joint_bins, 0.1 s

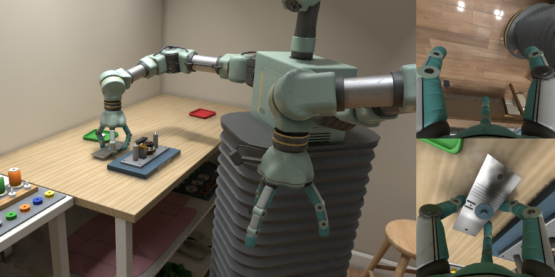R joints 90 52 -103 89 -117 91 49, 526 -352 18, 0 0 -100, -77 64 0, 61, tips 0 -47 147, 26 21 145, -27 21 145. L joints 15 112 -14 132 -100 93 -84, 280 428 176, 0 0 -100, 0 -100 0, 142, tips 0 82 147, 71 -41 147, -71 -41 147. Torso joints 304. Base. Camera 599 954 555, -29 -89 -35, -96 29 6

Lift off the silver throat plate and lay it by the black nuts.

128 128 128 128 128 128 128 82 128 121 130 130 131 130 126 131 130 128 128 128 128 128 128 128 255 128 128 128 128 128 128 128 128 128 128 128 128 128
